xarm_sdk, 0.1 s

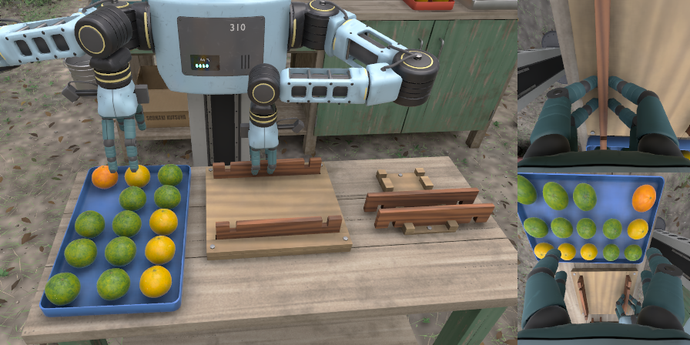R 383 -191 203, 0 0 -100, -100 0 0, 112, tips 19 -66 131, 19 66 131, -19 66 131, -19 -66 131. L 286 84 55, -3 2 -100, 100 0 -3, 9, tips 19 12 130, 19 -13 131, -19 -13 131, -19 12 131. Base. Camera 1055 -17 692, -76 9 -65, 10 99 3
right.set_servo_cartesian([382.7, -191.3, 203.3, -179.9, 0.1, -89.8])
right.set_gripper_position(850)
right.move_thumb(18.6, -65.9, 131.2)
right.move_index(18.6, 65.7, 131.2)
right.move_middle(-18.6, 65.7, 131.2)
right.move_ring(-18.6, -65.7, 131.2)
left.set_servo_cartesian([286.5, 83.6, 54.7, -178.4, -1.1, 89.7])
left.set_gripper_position(70)
left.move_thumb(18.6, 12.1, 130.4)
left.move_index(18.6, -13.3, 131.1)
left.move_middle(-18.6, -12.9, 130.8)
left.move_ring(-18.6, 12.5, 130.5)
base.move(0.0, 0.0, 0.0)

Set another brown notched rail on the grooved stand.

right.set_servo_cartesian([382.6, -191.3, 203.4, -179.9, 0.1, -89.8])
left.set_servo_cartesian([288.2, 86.3, 71.4, -178.5, -1.2, 89.7])
left.set_gripper_position(176)
left.move_thumb(18.6, 21.1, 130.4)
left.move_index(18.6, -22.3, 131.1)
left.move_middle(-18.6, -21.9, 130.9)
left.move_ring(-18.6, 21.5, 130.5)
base.move(0.0, 0.2, 0.0)
